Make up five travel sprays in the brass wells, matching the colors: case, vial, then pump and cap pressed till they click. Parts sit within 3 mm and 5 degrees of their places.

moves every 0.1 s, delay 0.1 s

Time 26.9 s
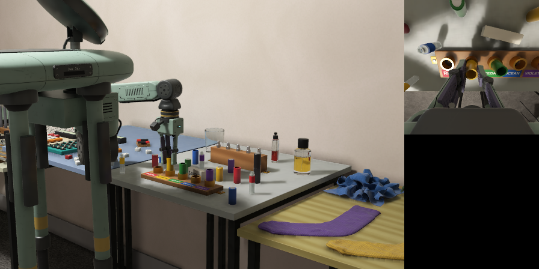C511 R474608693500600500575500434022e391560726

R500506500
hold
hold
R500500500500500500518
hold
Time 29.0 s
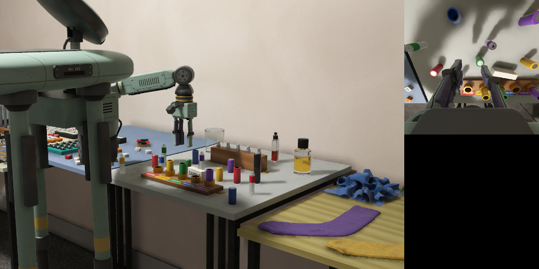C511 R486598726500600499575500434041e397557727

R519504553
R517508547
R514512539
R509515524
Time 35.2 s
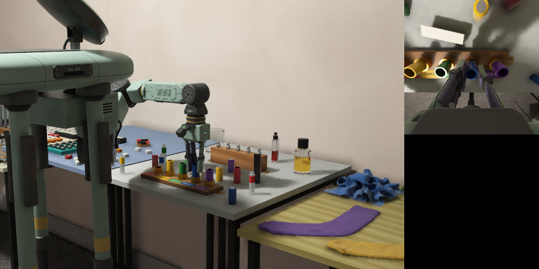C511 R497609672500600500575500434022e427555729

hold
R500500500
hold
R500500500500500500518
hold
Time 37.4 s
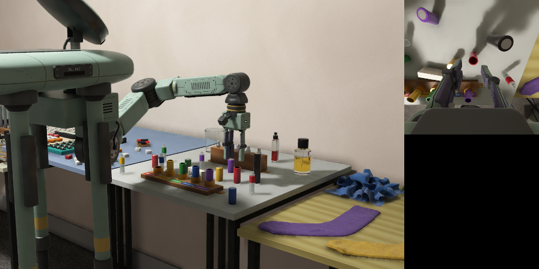C511 R532602684499600500575500434041e451554723

R501510500
hold
hold
hold
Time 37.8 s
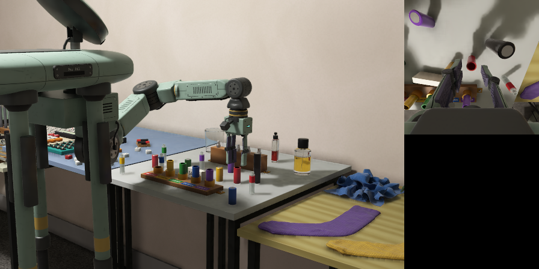C511 R533605684500600500575500434041e452556723

hold
R500509500
R500519500
R500522500
R500518500
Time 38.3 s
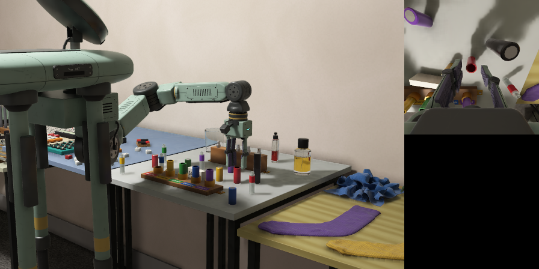C511 R533609684500600500575500434041e452557724

R500510500
R500503500
hold
hold
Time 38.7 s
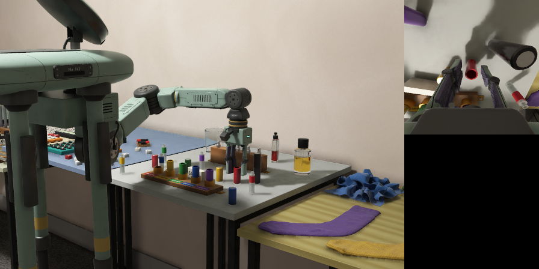C511 R533614684500600500575500434041e452560725

hold
R500500500500500500460
hold
hold
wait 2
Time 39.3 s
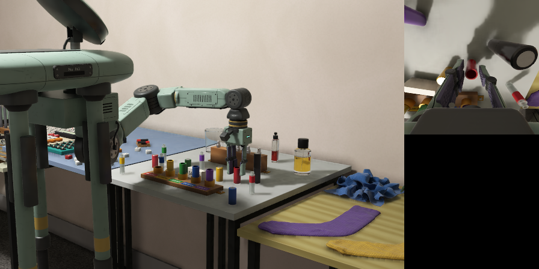C511 R533614684500600500575500434028e452560725

hold
hold
hold
R499494500
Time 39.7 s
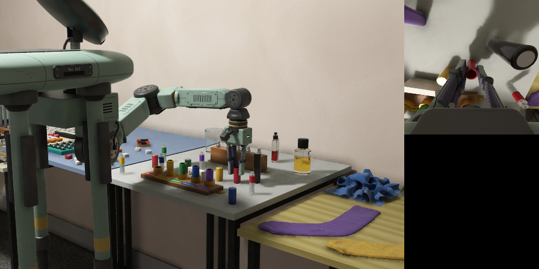C511 R533614684500600500575500434023e452560725

R499484501
R493473503
R483463505
R470461508e470479502
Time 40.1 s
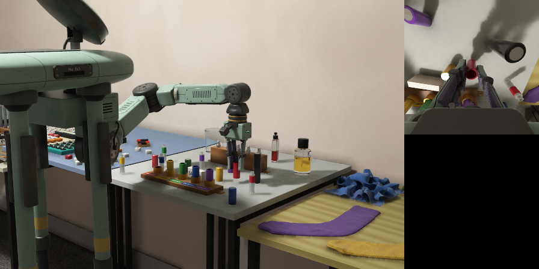C511 R532608684500600500575500434022e451557724

R458468511
R450477514
R447485515
R445490515
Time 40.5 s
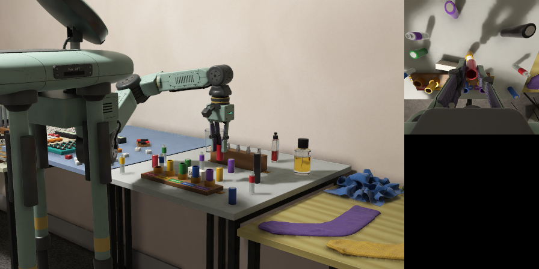C511 R515594689501600501575500434022e434551726

R445494515
R444497515
R444500516e442512497
R444504516e436503487
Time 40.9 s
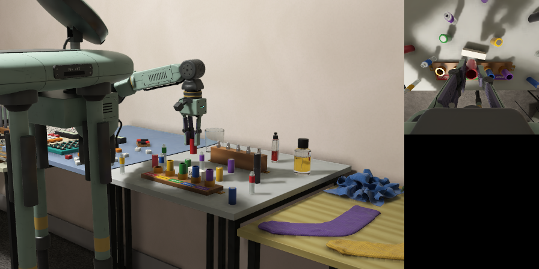C511 R491590695501600500575499434022e411554728

R446509515e436504482
R453516513e441505479
R463526510e453510482
R477527506e471512489
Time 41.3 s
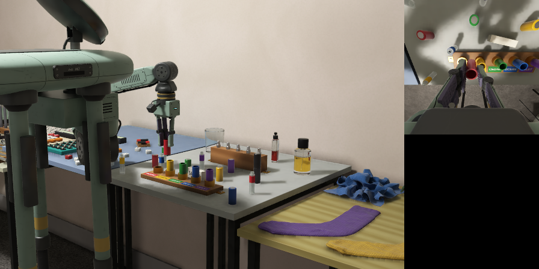C511 R469594701501600500575500434022e384557721

R490521502
R497512501
R500505500
R501501500
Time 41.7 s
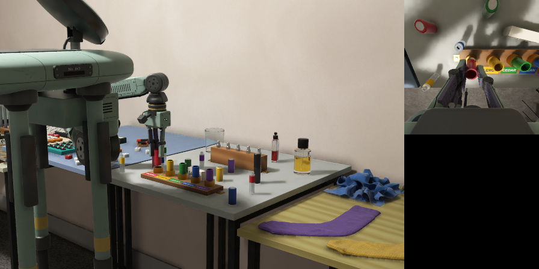C511 R463603703500600500575500434022e376561719

hold
hold
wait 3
R500504500
R500508500
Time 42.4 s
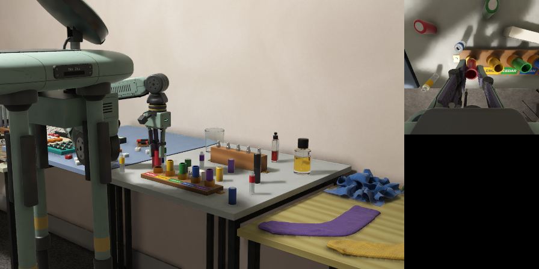C511 R463603703500600500575500434022e376561719

R500511500
R500511500
R500510500
R500509500
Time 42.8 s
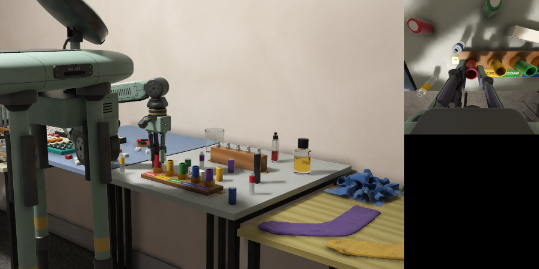C511 R463607703500600500575500434022e376563719

R500506500
hold
hold
R500500500500500500512
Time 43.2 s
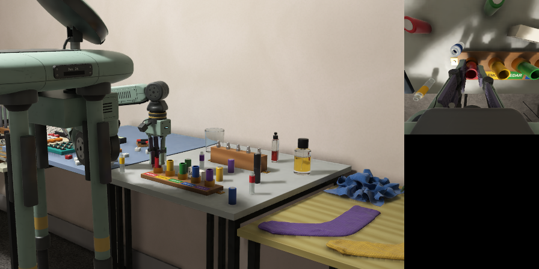C511 R463610703500600500575500434022e375565720

hold
hold
hold
hold
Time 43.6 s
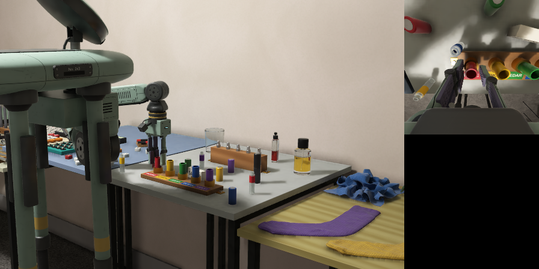C511 R463610703500600500575500434035e375565720

hold
R500499500
R500491500
R499481500
R492475502e492485490
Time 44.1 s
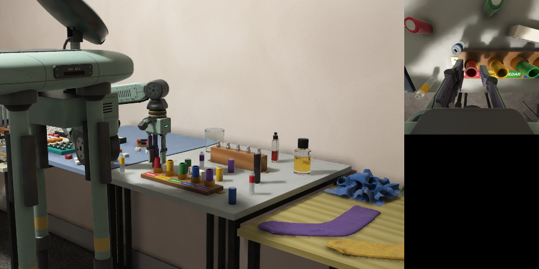C511 R463607703500600500575500434035e375564719

R482474505e480478479
R468478509e466487471
R456484512e456494461
R449489514e451496451
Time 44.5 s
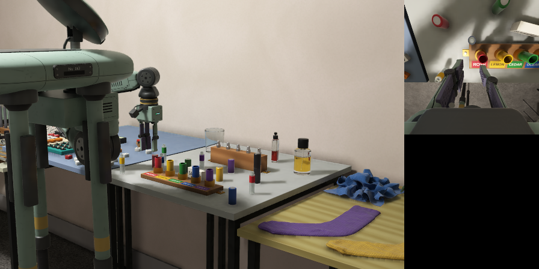C511 R453597705501600500575500434035e367558712

R449494513e457500451
R456501511e467506459
R465508510e475503463
R479513506e487501477
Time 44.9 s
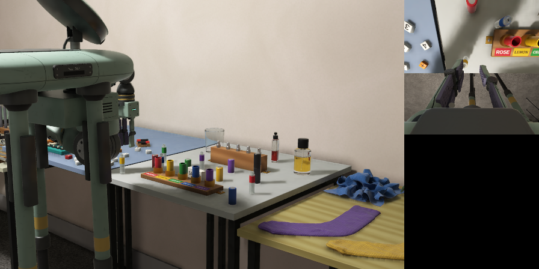C511 R432596711501600500575499434035e349559692

R493513502e495502492
R499510500
hold
hold
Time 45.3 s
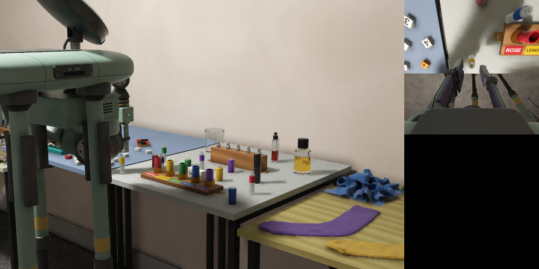C511 R429600712500600500575500434035e345560685

hold
hold
R500509500
R500517500
R500520501
